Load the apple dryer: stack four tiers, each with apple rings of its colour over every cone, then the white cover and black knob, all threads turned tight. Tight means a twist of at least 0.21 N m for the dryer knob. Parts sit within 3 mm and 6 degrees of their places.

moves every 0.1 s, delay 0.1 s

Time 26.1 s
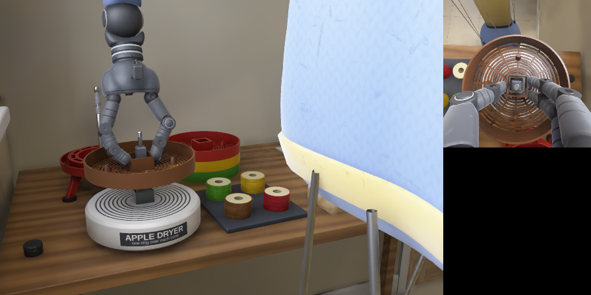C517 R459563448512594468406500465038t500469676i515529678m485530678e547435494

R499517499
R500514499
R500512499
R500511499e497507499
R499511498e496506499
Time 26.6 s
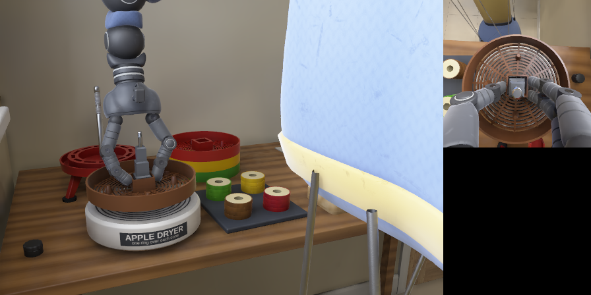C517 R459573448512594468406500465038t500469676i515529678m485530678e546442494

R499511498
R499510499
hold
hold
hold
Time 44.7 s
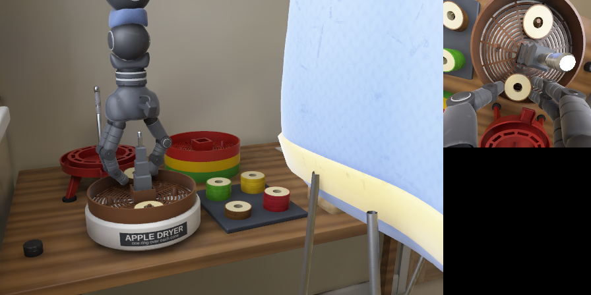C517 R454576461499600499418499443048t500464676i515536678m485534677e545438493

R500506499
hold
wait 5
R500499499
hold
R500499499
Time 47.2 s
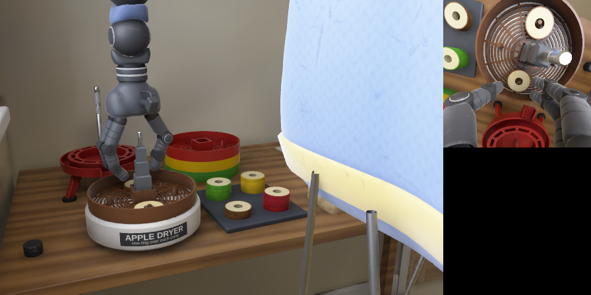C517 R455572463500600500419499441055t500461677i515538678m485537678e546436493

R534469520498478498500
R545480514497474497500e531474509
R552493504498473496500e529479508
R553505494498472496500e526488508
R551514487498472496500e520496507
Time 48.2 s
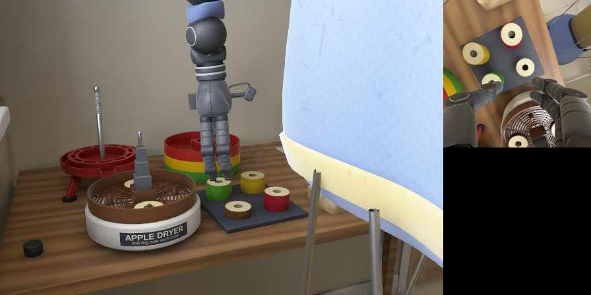C517 R500574460510599499497499400055t500461677i515538678m485538678e568421500

R518518484500490498500
R510510490500496499500
R504504495
hold
hold
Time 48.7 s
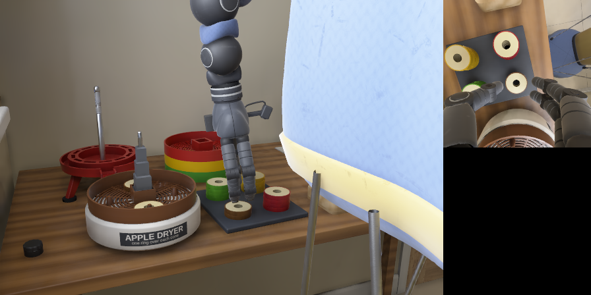C517 R508581455513599501511500401055t500461677i515538678m485538678e565425500

hold
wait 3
R498505501t500495500i500504500m500505500
R497512502e506521507
R497517501500500501500t500496500i500504500e511533510
R499519500e507531507
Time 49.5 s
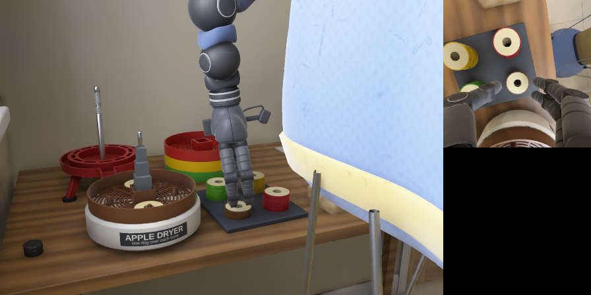C517 R507585456513599501511499401062t500457677i515541678m485541678e565429501

R500517499
R500513498
hold
R499501499
hold
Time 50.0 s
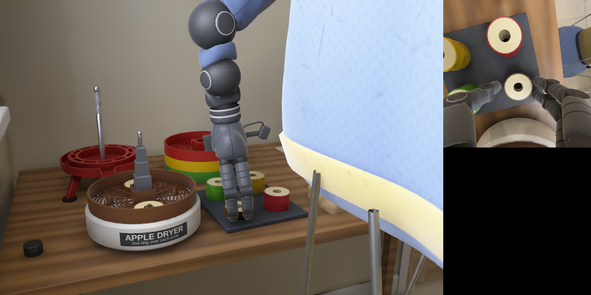C517 R507592455512599501511499401063t500456677i515542678m485542678e566439503

R500499499
Rt500504500i500496500m500496500
Rt500505500i500495500
Rt500505500m500496500
Rt500505500i500495500m500496500
Rt500505500i500495500m500496500
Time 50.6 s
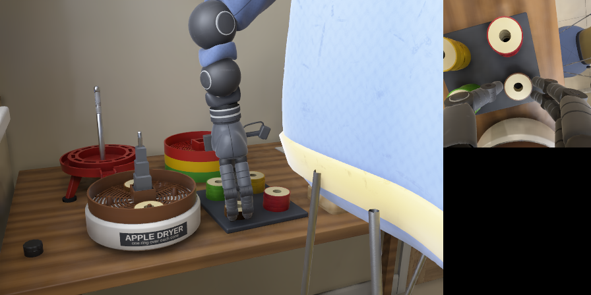C517 R507592456512599501511499401055t500461677i515538678m485539678e566439503

Rt500505500i500495500m500496500
Rt500499500i500501500m500496500
Rt500499500m500496501
Rt500504499i500497499m500499500
Rt500507499i500495499
R500498499
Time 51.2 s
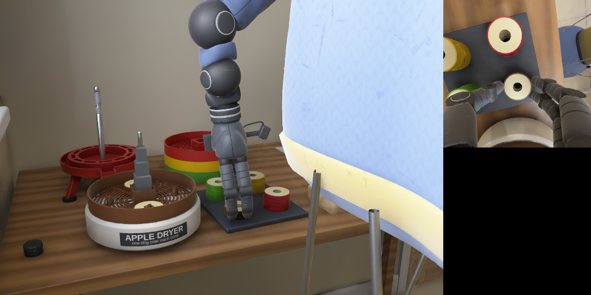C517 R507592456512599501511499401050t500463677i515536678m485535678e566439503

R500490499t500505499m500498499
R499480499m500497499
R496467498500500501500
R492459497500500503500e512471500
R482458496499500504500e505471496
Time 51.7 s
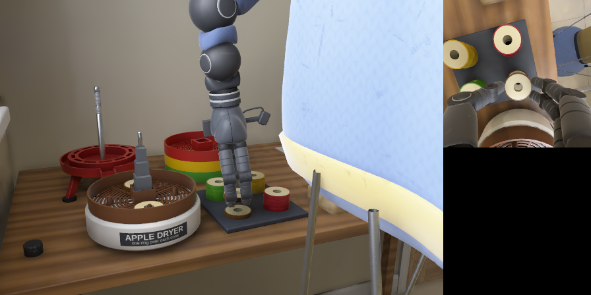C517 R506582455510599501511500401049t500464677i515536678m485535678e568433503

R470463495499500504500
R459476494499500504500
R453487494500499504500
R454497494500499504500
R459502495500500504500e477508492
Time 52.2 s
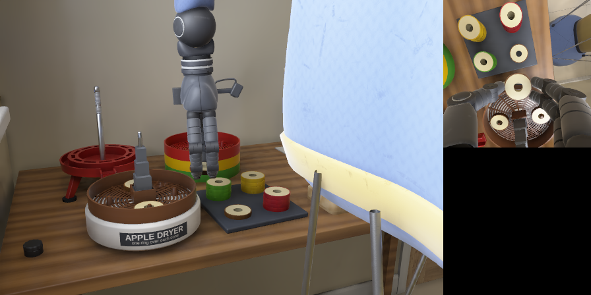C517 R487569453503600500512500401048t500465677i515536678m485535678e565424500

R469504496
R480502496
R490501497500500501500
hold
hold
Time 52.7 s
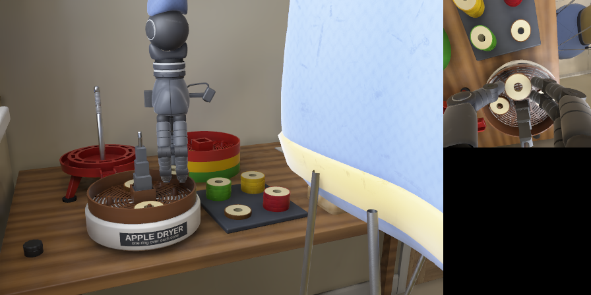C517 R475571452500600500511499401048t500465677i515536678m485535678e556427497

hold
hold
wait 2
R499505498
R498511498
R498514498
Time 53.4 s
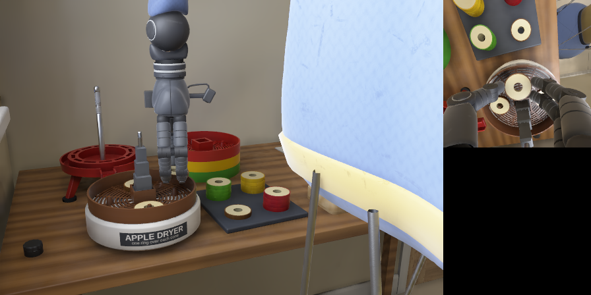C517 R475571452500600500511500401048t500465677i515536678m485535678e556427497

R499514499
R500514498
R500511498
R500506499
hold
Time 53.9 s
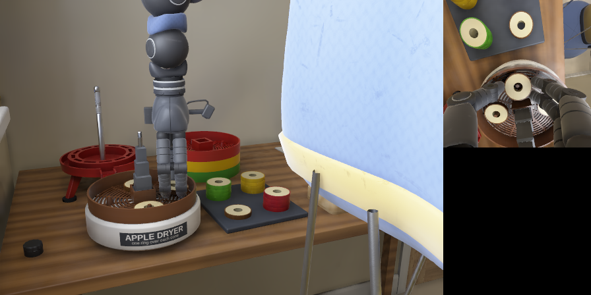C517 R475579452500600499512499401048t500465677i515536678m485535678e554433497

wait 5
Rt500502500i500498500m500499500
Rt500501500i500499500m500499500
Rt500498500i500502500m500502500
Rt500497500i500503500m500503500
Rt500498500
Ri500501500
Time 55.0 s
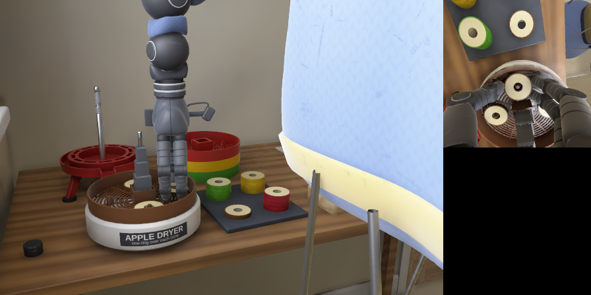C517 R475580452500600500511500401052t500463677i515538678m485536678e554434497

Rt500499500i500499500
Ri500499500
R500493499e500495499
R500484499t500499500e502488499
R504473499500498500500e509481501
R512465500500496500500e517475503
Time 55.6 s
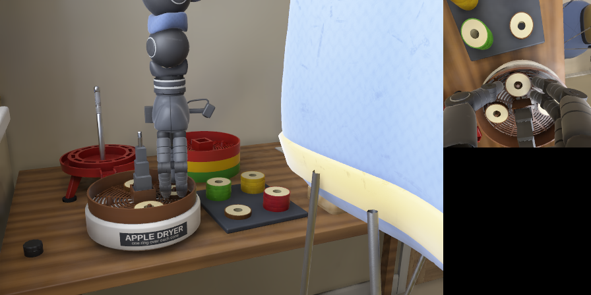C517 R475577452500600500511500401054t500461677i515538678m485538678e554431497

R525470501499493500500e526475506
R539484502499490500500e533485510
R547504503500489499500e534499513
R546519504500488499500e530510513
R540529503500488499500e524518512
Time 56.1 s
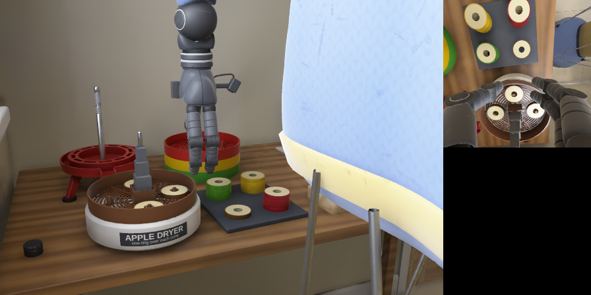C517 R490567453499600499525500403055t500461677i515538678m485538678e568421501

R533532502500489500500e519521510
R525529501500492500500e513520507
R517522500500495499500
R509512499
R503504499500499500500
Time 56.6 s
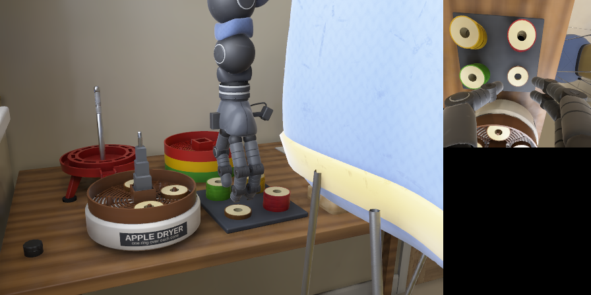C517 R506582455500600499541499409055t500461677i515538678m485538678e576430505

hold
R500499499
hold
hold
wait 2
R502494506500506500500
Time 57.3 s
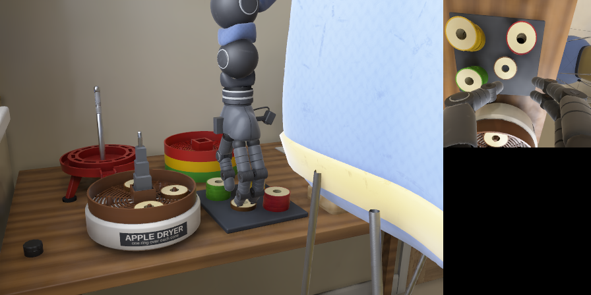C517 R507584455500600499542499409055t500461677i515538678m485538678e577431505

R505489514500512500500
R507489519500517500500
R507494519501518500500
R504503515501517500500e511506503
R502511509500514500500
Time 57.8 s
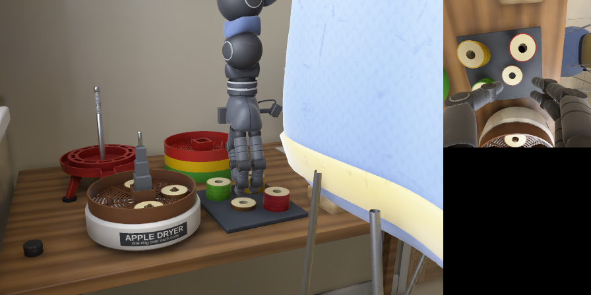C517 R510580462500600499521499402055t500461677i515538678m485538678e585430507

R500510503500508500500
hold
hold
R500498498
hold
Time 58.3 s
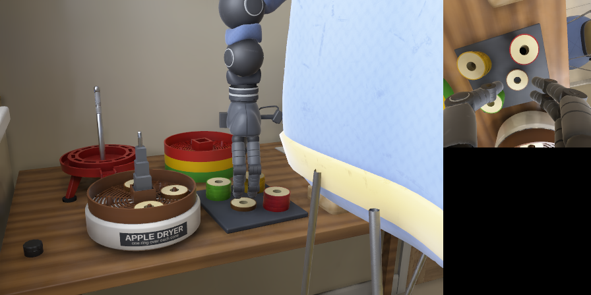C517 R510584465500600499508499400055t500461677i515538678m485538678e587433508

hold
hold
R500507499500500499500t500497500i500502500m500503500e504517503
R500516499e507532505
R501520500t500498500e506532504
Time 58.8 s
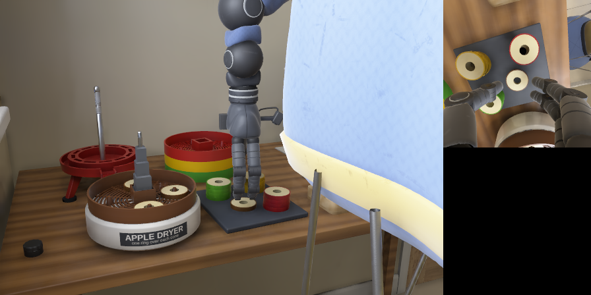C517 R510586465500600499508499400057t500459677i515539678m485539678e587435508

R500517499e502519502
R501510492i500501500
R501502485
R501499481
R501499480
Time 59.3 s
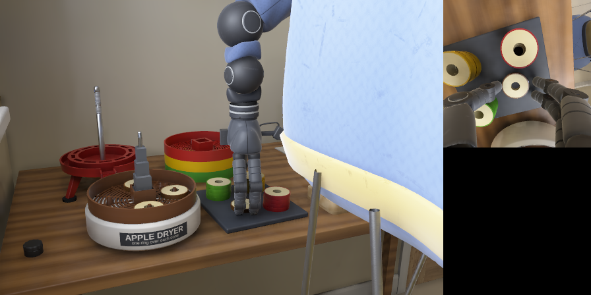C517 R511592462500600499508499400060t500458677i515540678m485541678e587444509

R501499480
R501499480
R501499480
R502499480
R501499481
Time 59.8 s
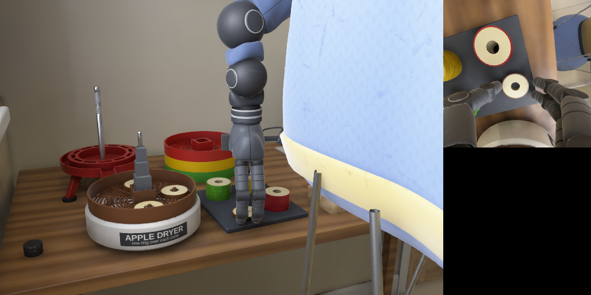C517 R512592452500600499508499400060t500458677i515540678m485541678e583447508

R500499483501500499500e485502496
R500500488504500496500e474498493
R499502493507500494500e463497489
R498503496508499493500
R499503497507499493500
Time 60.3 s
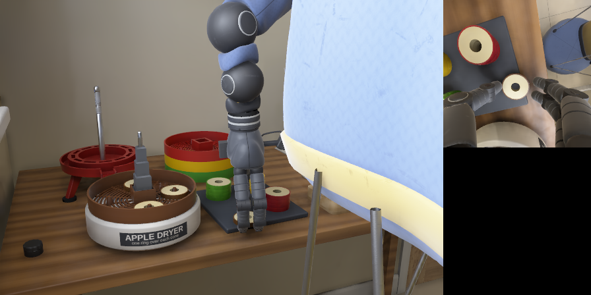C517 R512593446506600506508505400060t500458677i515540678m485541678e571447505

R500502499505500495500
hold
R500500499
hold
Rt500504500i500496500m500496500
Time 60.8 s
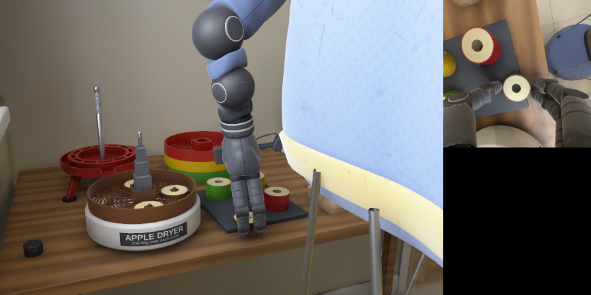C517 R512594446512599512509511401060t500458677i515540678m485541678e560446501

Rt500505500i500495500m500495500
Ri500495500
Rt500505500i500495500m500495500
Rt500505500i500495500m500495500
Rt500505500i500495500
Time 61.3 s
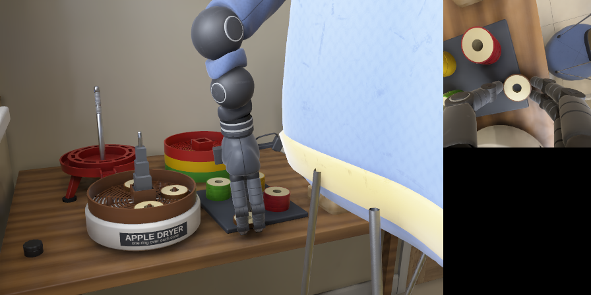C517 R512594446512599512509511401052t500461677i515535678m485535678e560446501

Rt500501500i500499500m500501500
Rt500504499i500498500m500499500
R500499499t500505498i500498499m500498499
R499491499t500506499i500497499m500497499
R497481498
R490468498499498500500
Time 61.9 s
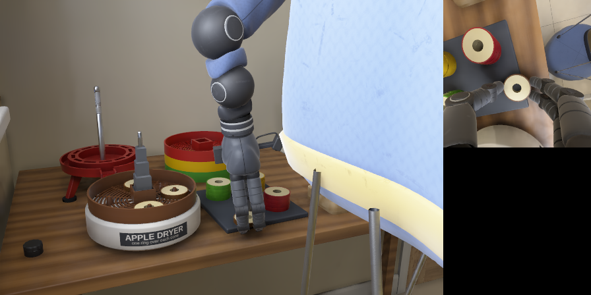C517 R512593446512599512509511401049t500462676i515533678m485534678e560445501

R482460497499496500500m500497500e499468497
R475454497499495501500
R471454496498493501500
R469455496498492501500
R467456496498492501500e496469492
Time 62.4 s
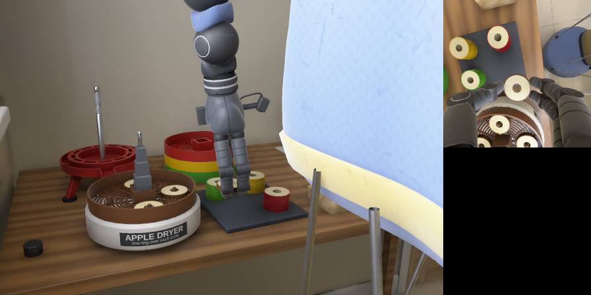C517 R502573445509599510517509402048t500463677i515533678m485534678e559430499

R465457496498493501500e494470490
R463459496498493501500e493473490
R461461496498492501500e490478489
R459463496498492502500e489480488
R456468495498493502500e486482487
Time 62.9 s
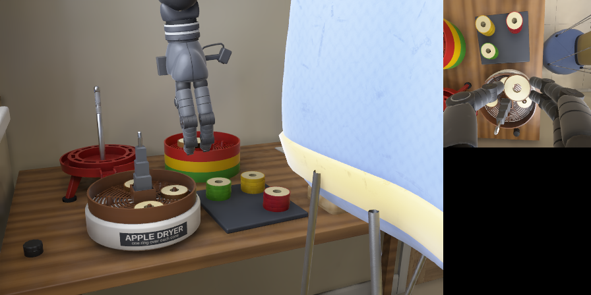C517 R483551444506600508530506405048t500463677i515533678m485534678e555414493

R453472495498493501500
R451483495498492501500
R449495494498492501500
R454514495498492501500
R461531496498493502500
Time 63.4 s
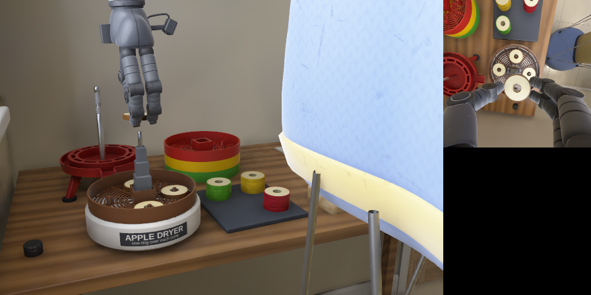C517 R459540442503600504543502410048t500463677i515533678m485534678e543409485

R473544498498493502500e478534496
R483550498498493502500e483534498
R492549498498493502500
R497543499499495501500
R499531499
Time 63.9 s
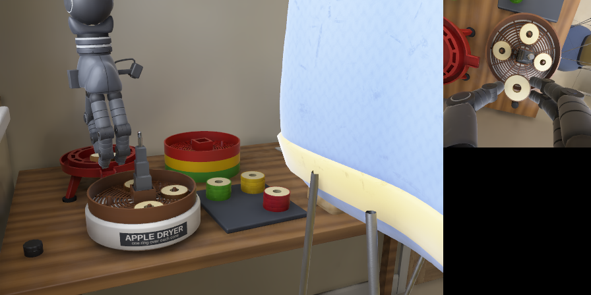C517 R445561441502600500555499416048t500463677i515533678m485534678e531425481

R500520499500499501500
R500509499
R501502499
hold
hold
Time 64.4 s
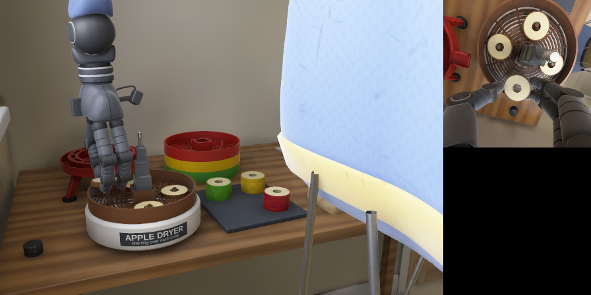C517 R445571441501600499557499418048t500463677i515533678m485534678e529432482

hold
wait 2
R501504498
R503510498
R502514498500500501500
R501514499
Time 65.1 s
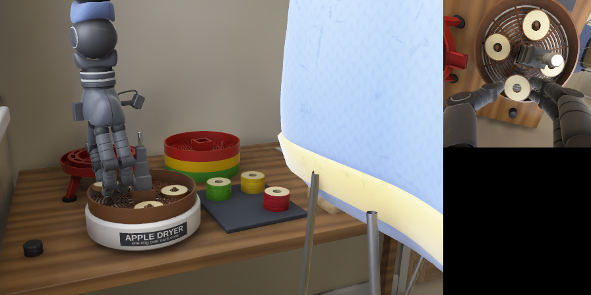C517 R445574440501600499557499418048t500463677i515533678m485534678e529433482

R501513498
R500511498
R499506499
hold
hold
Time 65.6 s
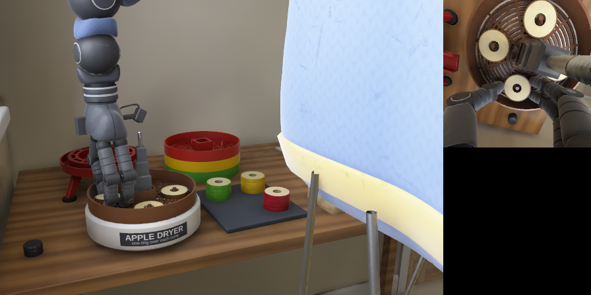C517 R445580440500600499557499418048t500463677i515533678m485534678e529438483

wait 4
Rt500502500i500498500m500498500
Rt500501500i500499500m500499500
Rt500498500i500502500m500502500
Rt500497500i500503500m500503500
hold
Rt500499500i500503500m500502500
hold
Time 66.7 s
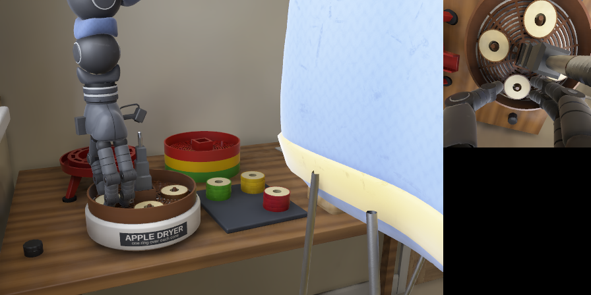C517 R445580440500600499557499418054t500460677i515536678m485537678e529438483

Rt500501500i500502500m500501500
R500494499e498496498
R500485499e501488499
R494478504
R483476512
R477479525500501500500
